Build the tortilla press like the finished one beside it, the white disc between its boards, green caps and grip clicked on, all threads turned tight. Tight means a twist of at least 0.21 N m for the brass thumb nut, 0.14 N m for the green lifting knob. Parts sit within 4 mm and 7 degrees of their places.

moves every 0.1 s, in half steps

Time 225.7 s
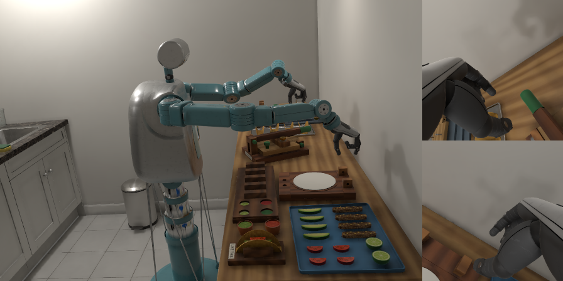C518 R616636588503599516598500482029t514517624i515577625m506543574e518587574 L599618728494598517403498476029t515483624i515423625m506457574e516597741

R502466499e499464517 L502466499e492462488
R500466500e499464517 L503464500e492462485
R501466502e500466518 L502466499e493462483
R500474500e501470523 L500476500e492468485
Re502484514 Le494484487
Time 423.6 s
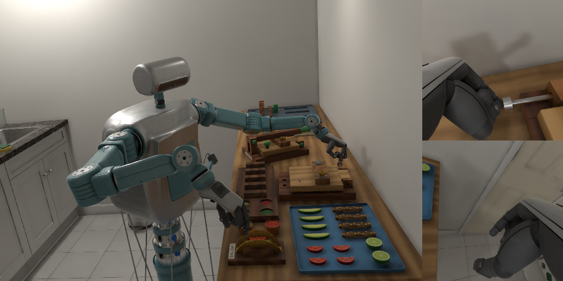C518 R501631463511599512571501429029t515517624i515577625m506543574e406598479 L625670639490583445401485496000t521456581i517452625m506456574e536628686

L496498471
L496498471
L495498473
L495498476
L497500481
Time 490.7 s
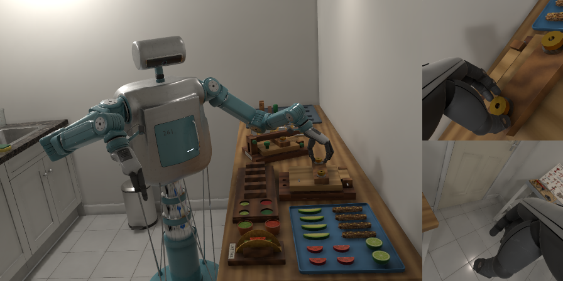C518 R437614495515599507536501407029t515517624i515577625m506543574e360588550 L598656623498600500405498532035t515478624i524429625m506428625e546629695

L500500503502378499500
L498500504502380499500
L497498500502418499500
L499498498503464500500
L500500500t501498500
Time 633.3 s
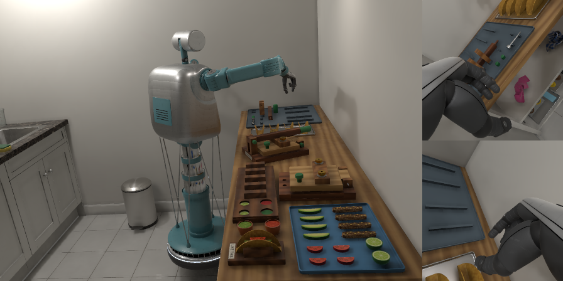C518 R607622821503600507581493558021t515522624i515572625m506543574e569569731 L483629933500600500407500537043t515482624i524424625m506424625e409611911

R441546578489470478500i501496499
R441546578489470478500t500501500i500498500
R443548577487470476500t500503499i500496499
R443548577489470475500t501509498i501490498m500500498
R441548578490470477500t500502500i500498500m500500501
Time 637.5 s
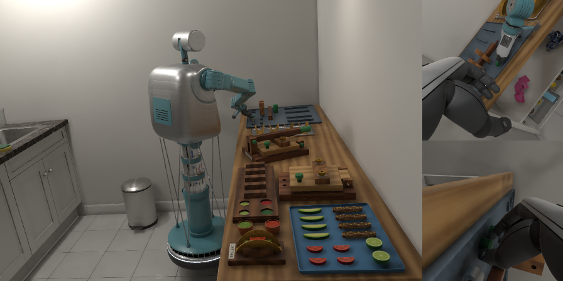C518 R555678894570571509487500599007t515533625i515565625m506543575e543607805 L483629933500600500407500537043t515482624i524424625m506424625e409611911

Rt501506498i501494499m500500497
Rt500504498i500496499
Rt500505499i500495499m500500497
Rt500505499m500500497
Ri501495499m500500497
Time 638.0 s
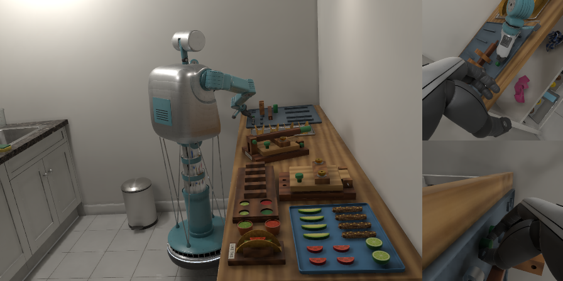C518 R555678894570571509487500599005t515533624i515564625m506543570e543607805 L483629933500600500407500537043t515482624i524424625m506424625e409611911

Rm500500497
Rt500506498i501494498m500500497
R500488500498500501500m500500497 L505490493
R500464497498500504500m500500497e520482490 L514474482
R501434486499500511500t501507498i501494499 L526452472
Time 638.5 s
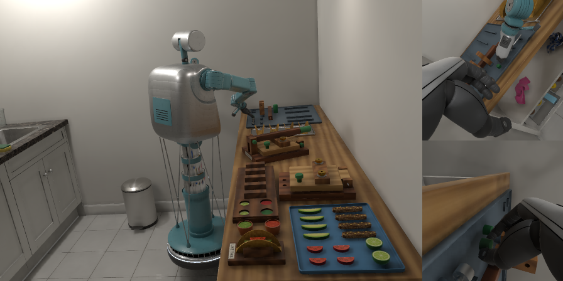C518 R555673893568572509487500599005t515534624i515564625m507543566e545605804 L485626931500600500407500537043t515482624i524424625m506424625e410611911

R502410472497500521500m500501498 L537432460
R501396462497500530500t501508498i501493498m500501498 L540422452
R501392459496502532500t501509498i501491498 L540422452
R501390459495502534500t501510497i501490497 L535434458
R501390459495502534500t501511497i501489497m500501499 L526450469e526468509
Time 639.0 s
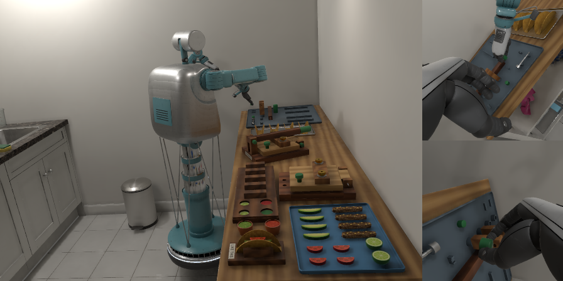C518 R554646883547588506488499599005t515534624i515564625m507544564e560586792 L495607920500600500407499537043t515482624i524424625m506424625e422604914

R500390457495502534500 L515472481e507472508
R500390457495502534500 L505488493
R501390459495502534500 L500498500
R501392459495502534500
R501394459495500534500
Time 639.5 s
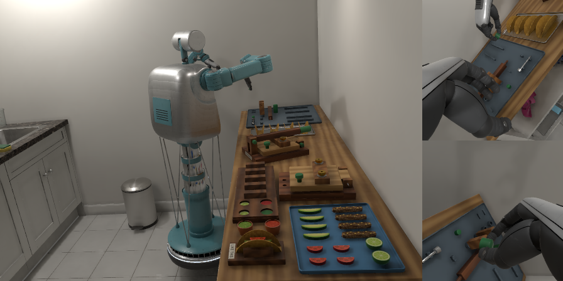C518 R553618872519598503489499599005t515534624i515564625m507545563e566571778 L496604918500600500407500536043t515482624i524424625m506424625e422601915

R501398462496500532500e509482468
R501412467495502528500e507490472
R502436475497502521500
R501462486498500513500
R500480494
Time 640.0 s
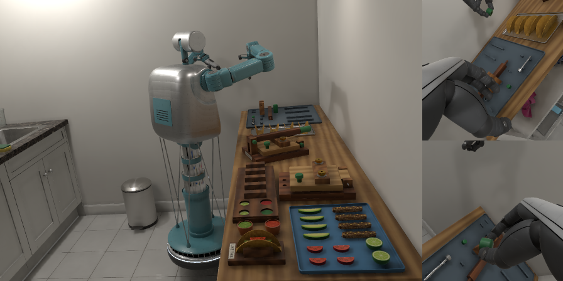C518 R553600865500600501490499599005t515534624i515564625m507545563e568567772 L496604918500600500407500536043t515482624i524424625m506424625e423601915

hold
hold
hold
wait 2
B499497498
B496492495
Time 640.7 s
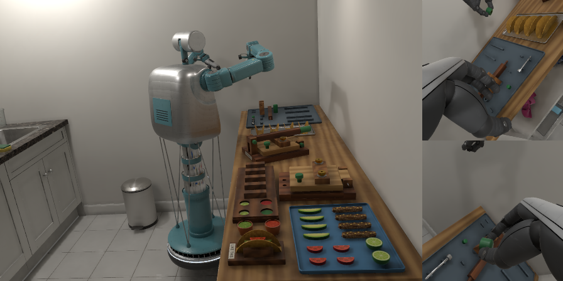C518 R553600864500600500490500600005t515534624i515564625m507545563e568567771 L497604918500600500407500537043t515482624i524424625m506424625e423601915

B493486491
B490480487
B488474484
B485469481
B483464478
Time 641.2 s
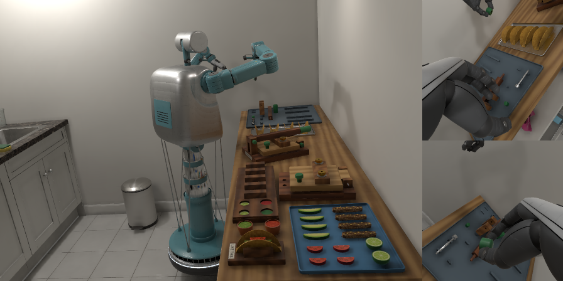C518 R561600843500600500496500600005t515534624i515564625m507545563e570567752 L508604900500600500409500542043t515482624i524424625m506424625e433601903

R500500497 B480460475
B478456472
B476452469
B474448467
B472445465
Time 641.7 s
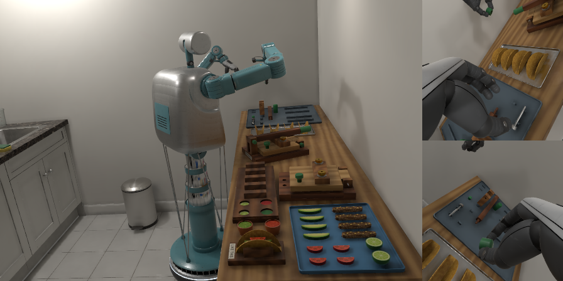C518 R573600800500600500508500600005t515534624i515564625m507545563e571567710 L527604863500600500415500553043t515482624i524424625m506424625e452601876

B471442464
B470440462
B469439461
B468438460
B468437460
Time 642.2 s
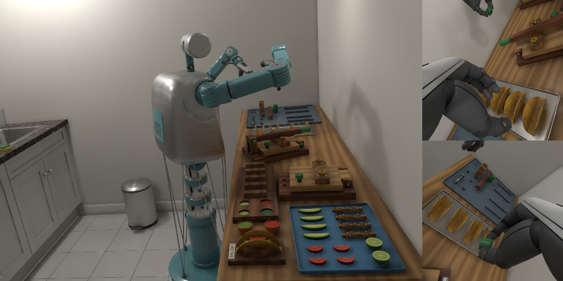C518 R581600744500600500523500597005t515534624i515564625m507545563e566567656 L545604812500600500424500565043t515482624i524424625m506424625e473601838

B468437460
B468437460
B468438460
B469439461
B471441463
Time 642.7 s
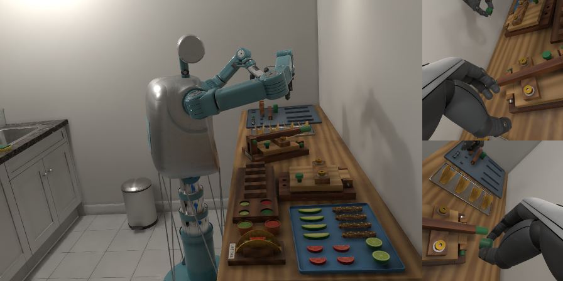C518 R580600685500600500538500593005t515534624i515564625m507545563e552567601 L555604759500600500435500576043t515482624i524424625m506424625e488601795

B472443465
B473446466
B475450468
B477454470
B479457473
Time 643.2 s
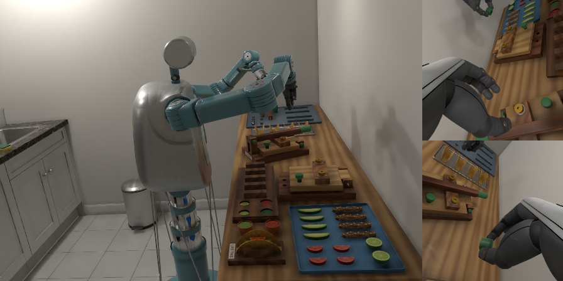C518 R573600639500600500549499587005t515534624i515564625m507545563e534567557 L558604715500600500445500583043t515482624i524424625m506424625e495601757

B481462476
B483467479
B486472482
B489477485
B492482489
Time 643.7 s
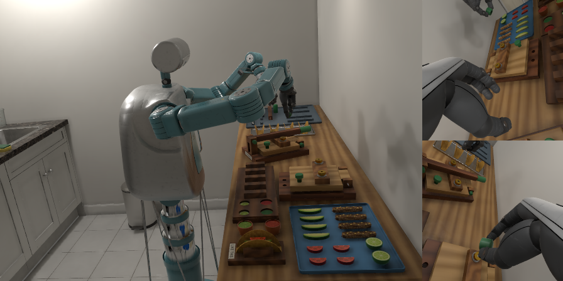C518 R566600612500600500555499583005t515534624i515564625m507545563e520567532 L556604689500600500451500587043t515482624i524424625m506424625e497601735

Rt500510497 B495488493
B497494496
hold
hold
hold
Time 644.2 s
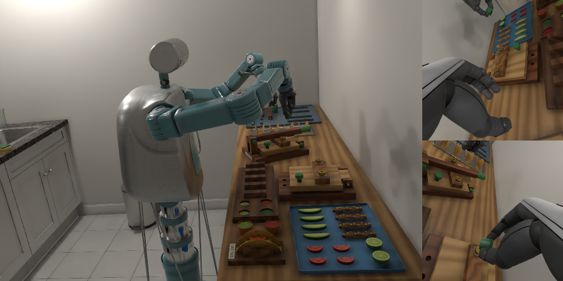C518 R565600609500600500556500583005t515534624i515564625m507545563e517567527 L556604686500600500452500588043t515482624i524424625m506424625e498601730

hold
hold
hold
hold
R500504500 L500504500
R500514500e506526500 L500514500e503514500
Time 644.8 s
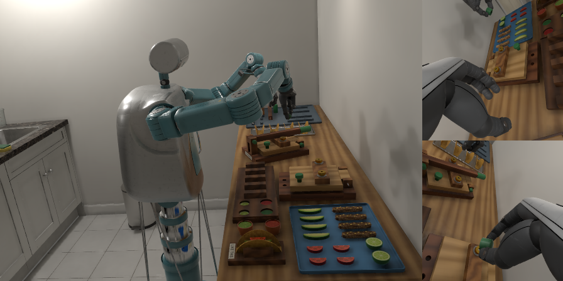C518 R565601609500600500556500583005t515534624i515564625m507545563e517567527 L556605686500600500452500588043t515482624i524424625m506424625e497601730

R502528499e511548501 L503528500e506530500
R503544500e513562499 L503542500e508544501
R503550500e513564499 L503550500e505552503
R502556499e514566498 L500556500e504556505
R500552500e513562497 L500552500e504552505
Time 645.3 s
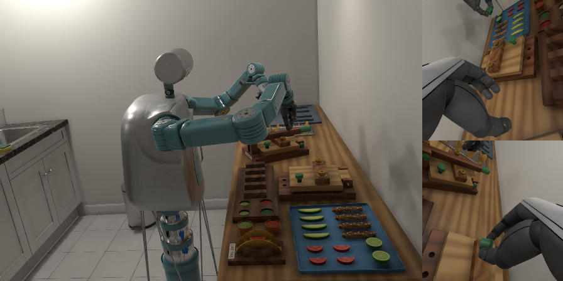C518 R566614609500600500556500583005t515534624i515564625m507545563e520583527 L556618686500600500452500588043t515482624i524424625m506424625e498613731

R500546500e513556499 L500546500e505548503
R500542500e513552499 L500542500e505544503
R502540499500500503500e511548498 L500538500500500503500e507540505
R500538500e513546499 L500538500e507540505
R500538500500500500500e511546498 L500540500500500500500e507542505
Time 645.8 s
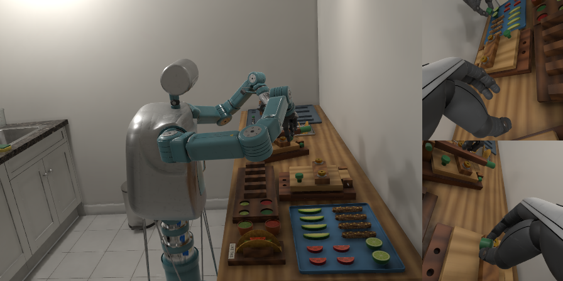C518 R566625609499600500556500583005t515534624i515564625m507545563e524597526 L556629686499600500452499588043t515482624i524424625m506424625e500625732

R500540500e513550497 L500542500e505544506
R500538500e514550498 L500540500e508544506
R500542500e514554498 L500540500e508546506
R498538501e514552498 L497538500e507544508
R497530500e516548500 L497530500e509538508
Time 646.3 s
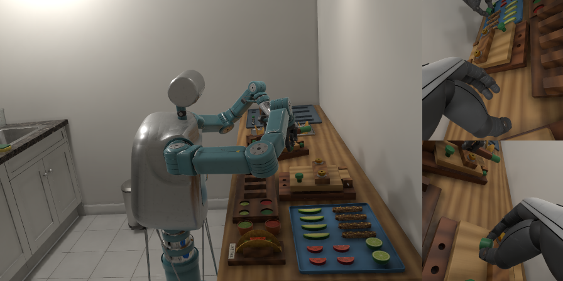C518 R566635609500600500556500583005t515534624i515564625m507545563e527611525 L556639686499600500452499588043t515482624i524424625m506424625e502637734

R497514500e511532501 L497514500e507524505
Re505514503
hold
R498502501499500498500
L503504500500500500500
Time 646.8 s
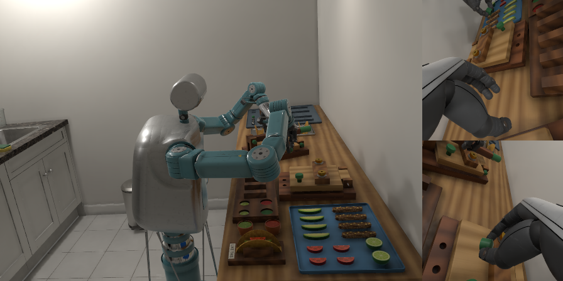C518 R565636609500600500556500583005t515534624i515564625m507545563e529615526 L556640686499600500452500588043t515482624i524424625m506424625e503640735

R500502500500500500500
Le494492508
Le482474521
Le475460530
Le473458529
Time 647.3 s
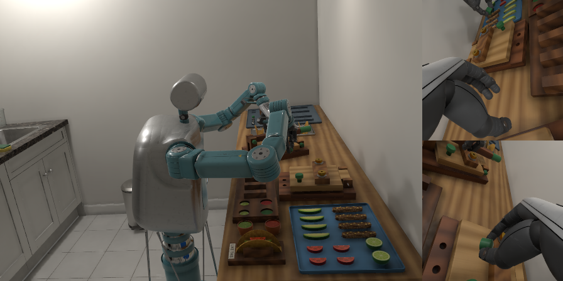C518 R565636609500600500556500583005t515534624i515564625m507545563e529615525 L556640686499600500452499588043t515482624i524424625m506424625e500635738

Le473456527
Le479454521
Le480460517
L500500500e481464514
Le484464512
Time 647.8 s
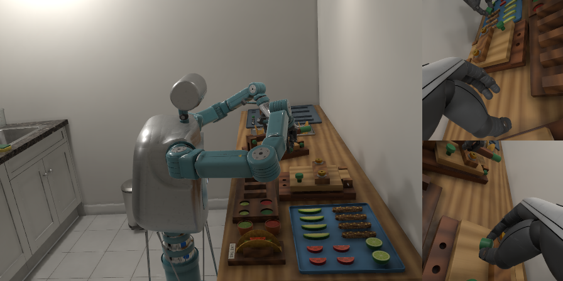C518 R565636609500600500556500583005t515534624i515564625m507545563e529615525 L556640686499600500452499588043t515482624i524424625m506424625e494624743

Le487470509
hold
hold
R500500500
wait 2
R516500488505510506500 L518506487494492502500
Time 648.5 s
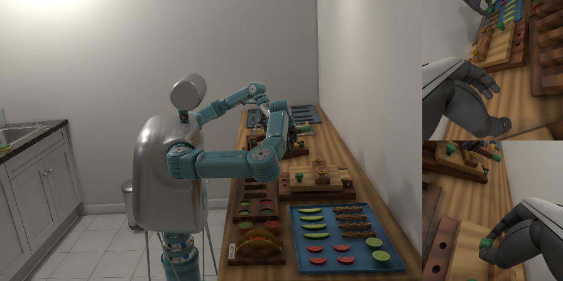C518 R565636609500600500556500583005t515534624i515564625m507545563e529615525 L556640686499600500452500588043t515482624i524424625m506424625e493620744

R534500475512522514500 L537512473490482506500
R552502462517536522500 L560520456485472510500
R564502455521544527500 L574524445481466511500
R570502449522550528500 L580528440478462514500
R572502445524552530500 L582528439478460514500
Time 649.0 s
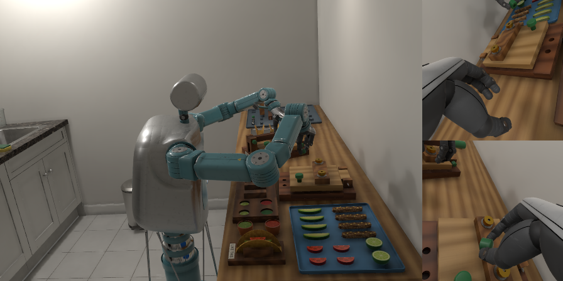C518 R578636600483597518580502560005t515534624i515564625m507545563e527618522 L571645674492598485431505572043t515482624i524424625m506424625e504624737

R572502442524552530500 L583528437478460514500e551510455
R570504444524550530500 L583528437476460513500
R570508447524550530500 L582528439476458513500
R569518448524550530500 L582530439476458513500
R564542449522548528500 L583530437476458513500
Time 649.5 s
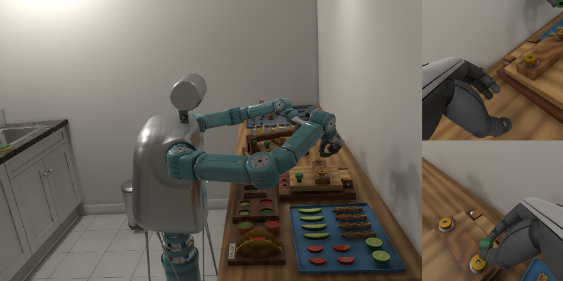C518 R597638586473582550596519520005t515534624i515564625m507545563e527619522 L593653656489591461409506541043t515482624i524424625m506424625e517627723

R560566453520546525500 L583530437478460514500
R554582458517542522500 L583528437478460514500
R548586463516536521500 L581528437476460513500
R542586466514532519500 L578528440478460511500
R536580471512528516500 L572526445481462511500
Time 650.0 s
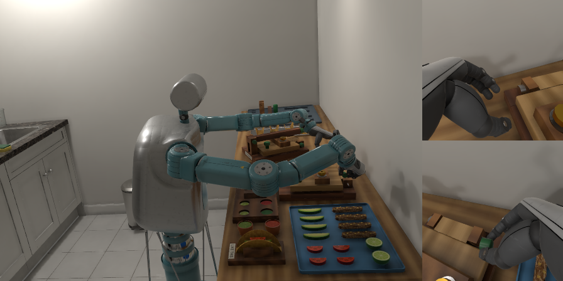C518 R611658576479567571591539490005t515534624i515564625m507545563e528628526 L614660639495580440400498506043t515482624i524424625m506424625e528631703

R522564483508518509500 L555520457484470509500
R509546492 L537514470488480505500
R502524499 L519508486494490502500
hold
L503498500500498500500
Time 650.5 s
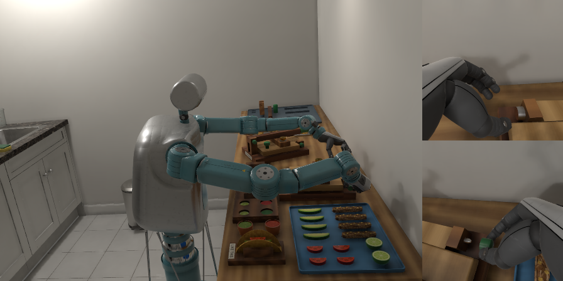C518 R614668573482563575589544485005t515534624i515564625m507545563e529632528 L623663631500574433401492491043t515482624i524424625m506424625e532631690

Rt502509497i502488496
L500500500
Lt501499500
Lt516492501i500489500m500496501
Lt540474494i502467496m500483503
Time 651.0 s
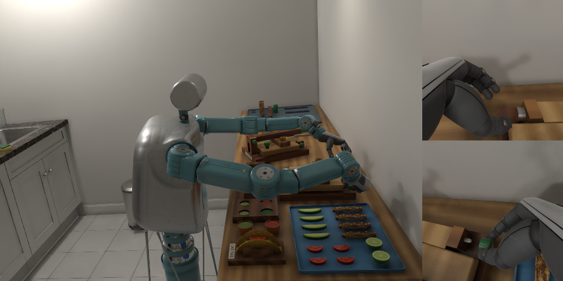C518 R614668573482564575589543485006t516533624i515562624m507545563e529632528 L623663632501574433401492490043t518481624i524422626m506424626e532631690

Lt552453478i502445482m500448495
Lt538437461i502449476m498432479
Lt504435454i501467478m498444475
Lt485455467i500484485
Lt491480483i500495495m499494495
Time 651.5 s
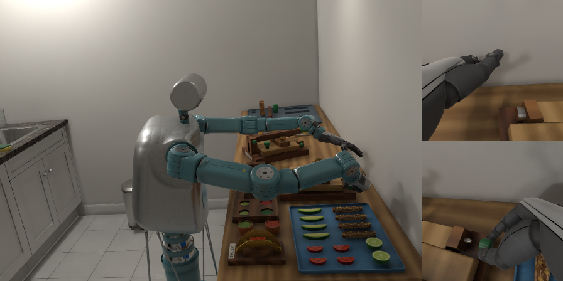C518 R614668573482564575589543485006t516533624i515562624m507545563e529632528 L623663632501574433401492490032t564403579i527361601m505351606e532631690

Lt494497499i497506507m499508507
Lt498513509i491538526m499547521
Lt488528514i490571528m500590502
Lt477541509i494577517m502591469
Rt501511497i502490497 Lt469544497i499558502m503560453
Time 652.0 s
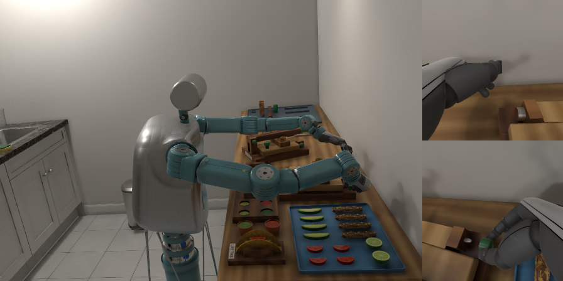C518 R614668573482564575589543485006t516533624i515562624m507545563e529632528 L623663632501574433401492490000t547422588i516421629m504436612e532631690

Lt475533495i501530496
Lt486517494
Lm500501493
L499504498t498502498i500502499
L499520493t498502499i500503499
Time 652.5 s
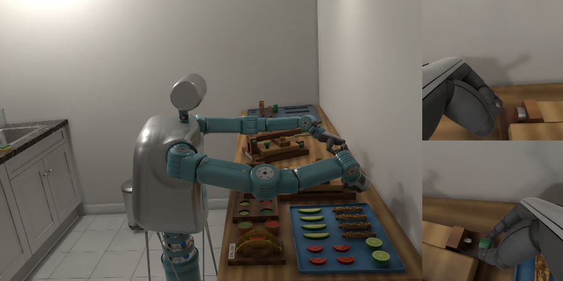C518 R614668573482564575589543485005t516534624i516563625m507545563e529632528 L623663631501574433401492490000t523454581i517450625m506456575e532631690

L498536486t498502499
L495536473e498512489
L494524468499500498500e501506489
L495512473
L497504484
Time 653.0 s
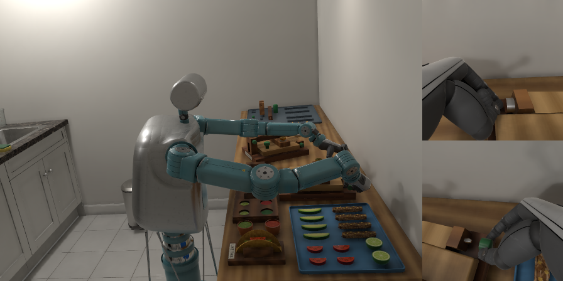C518 R614668573482564575589543485005t516534624i516563625m507545563e529632528 L622670625501574433401493490000t521455580i517452624m506456575e531634687

hold
hold
hold
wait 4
R501504507
R502506514498500501500
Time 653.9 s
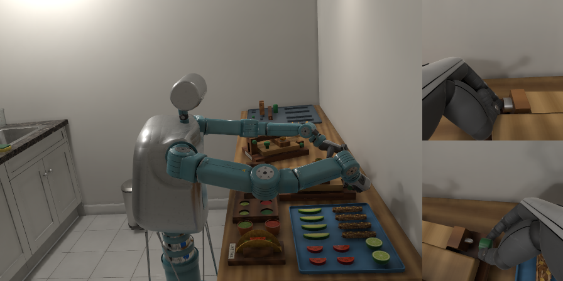C518 R614668574482564575589543485005t516534624i516563625m507545563e529632528 L622670625501574433401493490000t521456580i517452625m506456575e532634687

R503508516498498501500
R503506513
R502506509
R501502504
R501500507
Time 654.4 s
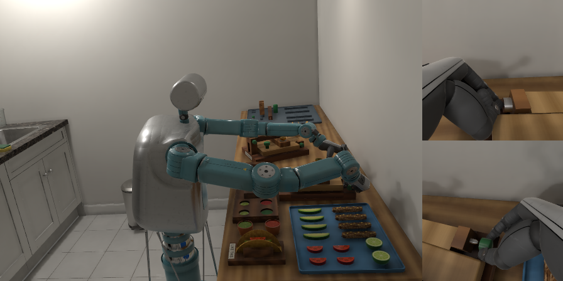C518 R614670577481564575589544485005t516534624i516563625m507545563e530632531 L622670625501574433401493490000t521456580i517452625m506456575e532634687

R503500516
R504500520
R503500519
R501500510
hold
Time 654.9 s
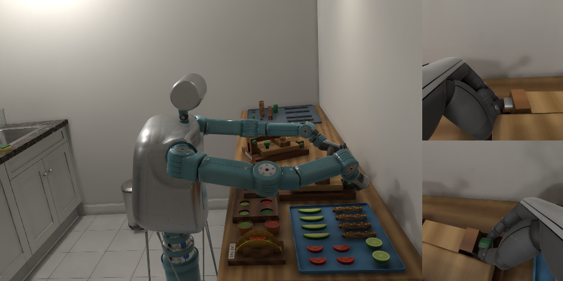C518 R615670581481564574589544485005t516534624i516563625m507545563e531632534 L622670625501574433401493490000t521456580i517452625m506456575e532634687

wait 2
Rt500506499i500495499
Rt500501500i500499500
Rt500499500i500501500
Rt500498500i500501500
Rt500498500i500502500
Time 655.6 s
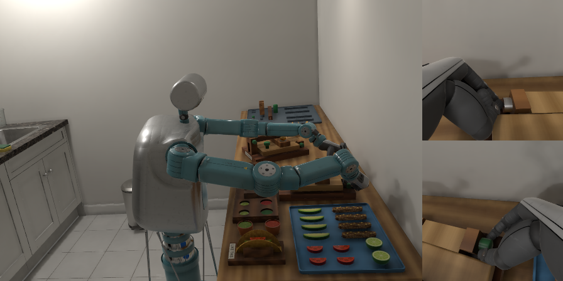C518 R615670581481564575589544485008t515532624i516565625m507545563e531632534 L622670625501574433401493490000t521456580i517452625m506456575e532634687

hold
Rt500498500
hold
Rt500497500i500499500
Ri500497500
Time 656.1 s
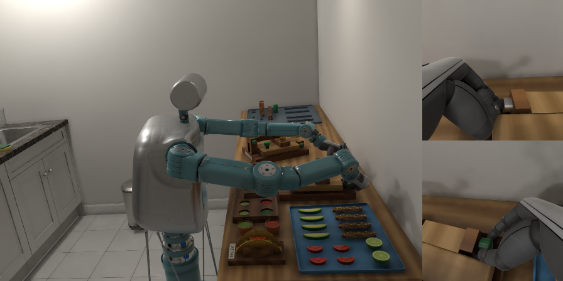C518 R615670581481564575589544485009t516532624i516566625m507545563e531632534 L622670625501574433401493490000t521456580i517452625m506456575e532634687

Rt500497500
Rt500497500
Rt500497500
Ri501499499
Rt500496501
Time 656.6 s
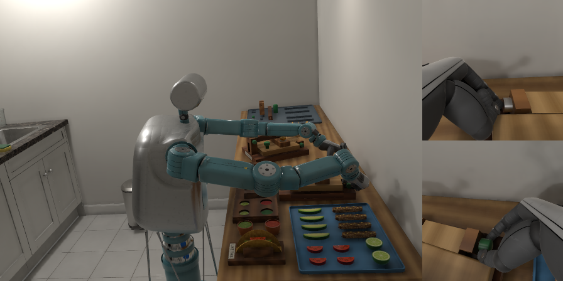C518 R615670581481564575589544485009t516531624i516564625m507545563e531632534 L622670625501574433401493490000t521456580i517452624m506456575e532634687

R503490500i501499499
R509474495
R511464488
R507466481t500498500i499501501m500499503
R503478482t500499500i499502501m500499506 L500500500
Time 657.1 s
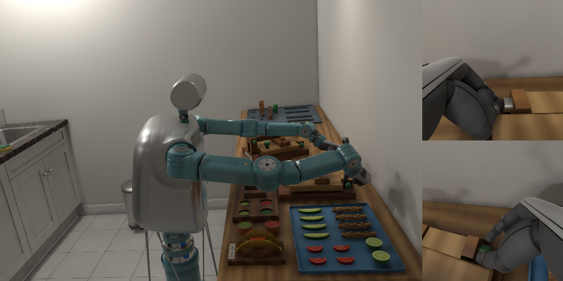C518 R617663579481564575589544485012t516527625i517563624m507545563e532628536 L622670625501574433401493490000t521456580i517452624m506456575e532634687

R502490490i499503501
Rm500500504
Rm500501504
Rm500500502
Ri505517500m499496506
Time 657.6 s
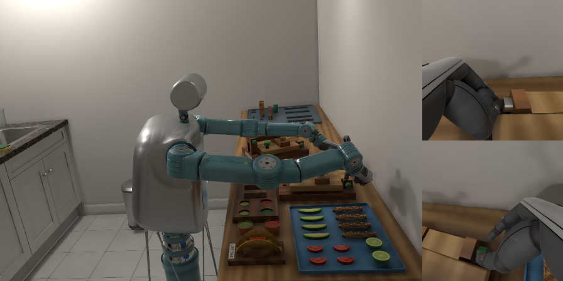C518 R617662577481564575589544485014t516527624i516566625m507545571e532627536 L622670625501574433401493490000t521456580i517452625m506456575e532634687

Ri505523501m499499510
Ri505523500m499505515
Ri502514499m499507516
Rm499509515
Rm499512514
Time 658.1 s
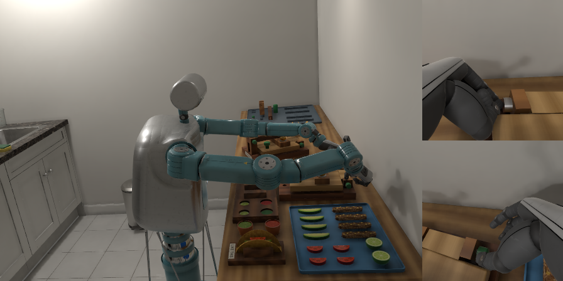C518 R617662577481564575589544485029t516527624i521592625m505548590e532627536 L622670625501574433401493490000t521456580i517452625m506456575e532634687

Ri500501500m499514514
Rm500516513
Rm500518511
Rm500515509
Rm500511508
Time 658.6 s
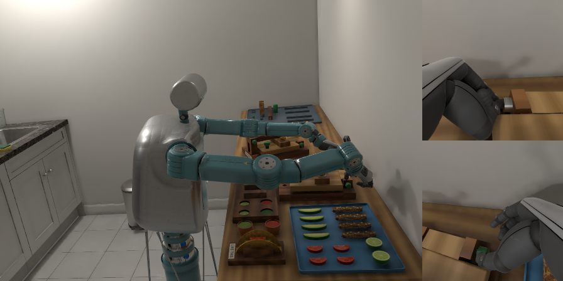C518 R617662577481564575589544485041t516527624i521593625m504572610e532627536 L622670625501574433401493490000t521456580i517452624m506456575e532634687

Rm500508507
Rt499500500m500507506
R497500500500506503500m500507506
R496498501497516505500m500507505
R494498502495530510500m500507505
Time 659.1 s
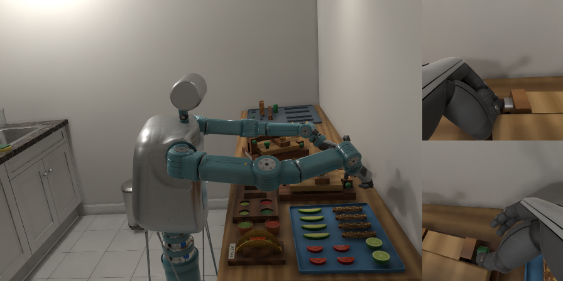C518 R617662577484564575587545480048t515527625i521593625m504585621e531627533 L622670625501574433401493490000t521456580i517452625m506456575e532634687

R492498507495544512500m500508504
R489500509493552517500m500507503
R489498509493556519500m500504502
R489496509493558519500
R489496509493558519500
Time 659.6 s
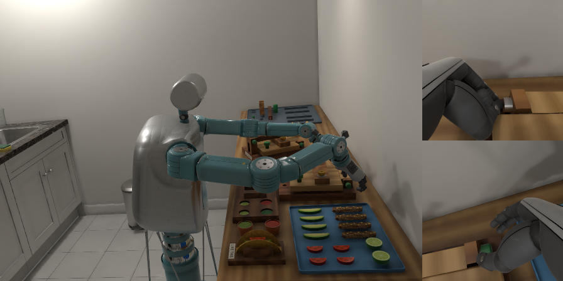C518 R615662579509568572561554442052t515527624i521593625m504593625e529625528 L622670625501574433401493490000t521456580i517452625m506456575e532634687

R489496512493558519500
R489496512493558519500
R491496511493556517500
R492496509493554517500
R495504512493542514500
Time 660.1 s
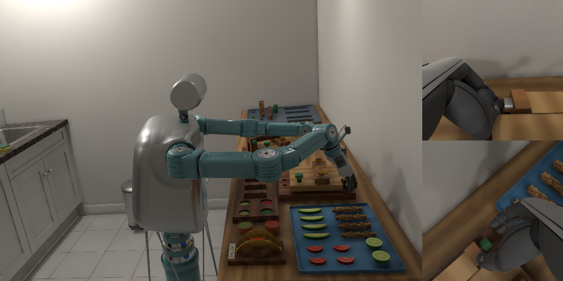C518 R613661581531576557515556418052t515527624i521593625m504593625e533620537 L622670625501574433401493490000t521456580i517452625m506456575e532634687

R498514515497524508500
R499516511498510504500
hold
R501502502
hold
